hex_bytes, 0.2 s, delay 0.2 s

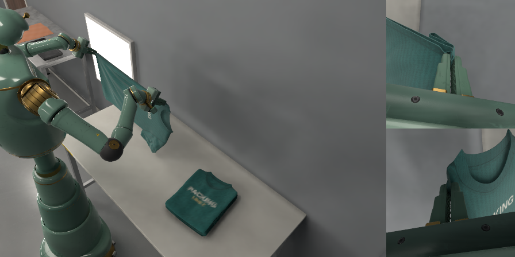R -100 957 1208, 58 59 56, -43 81 -41, 4. L -544 957 1664, 57 60 57, 43 -80 41, 4. Base. Camera 1496, 4 68 73, 100 -5 0

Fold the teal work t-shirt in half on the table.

7F995D7D57B18137EBFCB7FB6AA7D383D7FC7FFFFF800800800
